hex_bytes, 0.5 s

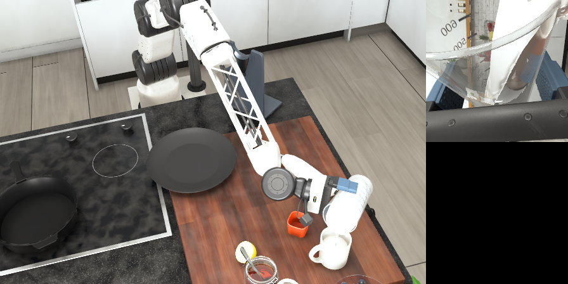R 286 1092 879, 94 4 -34, -12 97 -20, 83. Camera 1283, -5 69 72, 100 7 0

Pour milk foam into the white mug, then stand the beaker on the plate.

7FD8067F579A7F968051B
